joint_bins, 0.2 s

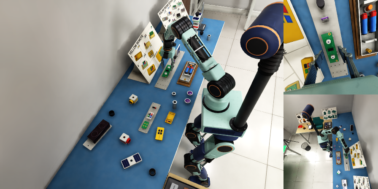R joints 38 50 -22 92 25 42 32, 354 -435 860, 0 0 -100, -97 23 0, 60. Torso joints 396. Base. Camera 231 797 2036, 18 -61 -77, -98 -19 -8

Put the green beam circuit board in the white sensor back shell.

130 133 130 127 130 123 127 111 128 128 128 128
